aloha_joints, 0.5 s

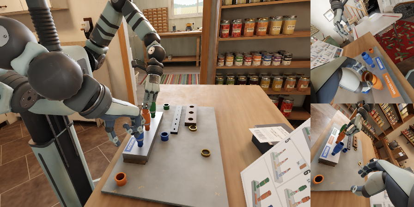R joints 155 70 44 115 57 -31 -90, 429 -273 217, 0 1 -100, 58 81 1, 34, tips 13 16 105, 20 62 105, 5 62 105, -8 34 56. L joints 146 6 18 114 -27 -26 -43, 395 2 158, -26 -6 -96, -28 96 1, 27, tips 12 -19 105, 20 -58 105, 5 -58 105, -9 -35 49. Torso joints 728. Base. Camera 582 -566 460, -23 86 -45, 97 22 -8
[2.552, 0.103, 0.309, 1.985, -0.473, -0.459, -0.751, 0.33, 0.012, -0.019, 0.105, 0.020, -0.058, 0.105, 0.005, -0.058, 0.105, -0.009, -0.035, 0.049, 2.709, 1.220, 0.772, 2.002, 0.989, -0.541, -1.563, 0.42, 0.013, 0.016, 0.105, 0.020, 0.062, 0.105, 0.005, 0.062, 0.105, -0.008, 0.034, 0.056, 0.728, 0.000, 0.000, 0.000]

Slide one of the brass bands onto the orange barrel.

[2.628, 0.053, 0.312, 2.083, -0.436, -0.322, -0.803, 0.15, 0.014, -0.026, 0.104, 0.019, -0.054, 0.105, 0.005, -0.055, 0.104, -0.009, -0.035, 0.049, 2.711, 1.222, 0.771, 2.003, 0.991, -0.541, -1.564, 0.42, 0.013, 0.016, 0.104, 0.020, 0.062, 0.106, 0.005, 0.062, 0.106, -0.008, 0.034, 0.056, 0.728, 0.000, 0.000, 0.000]
